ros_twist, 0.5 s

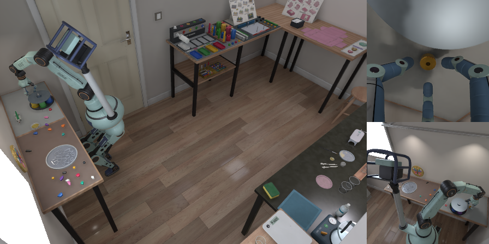R 337 -390 48, 0 0 -100, 100 1 0, 51, tips 0 -34 147, 29 17 146, -29 17 146. Base. Camera 294 1712 1411, -42 -56 -71, -80 59 1

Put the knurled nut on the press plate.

twist: {linear: {x: 0.000, y: -0.001, z: -0.017}, angular: {x: 0.01, y: 0.01, z: 0.07}}
gripper: {position: 0.051}
thumb: {thumb_x: 0.000, thumb_y: 0.000, thumb_z: 0.000}
index: {index_x: 0.000, index_y: 0.000, index_z: 0.000}
middle: {middle_x: 0.000, middle_y: 0.000, middle_z: 0.000}
cmd_vel: {linear: {x: 0.000, y: 0.000}, angular: {z: 0.000}}
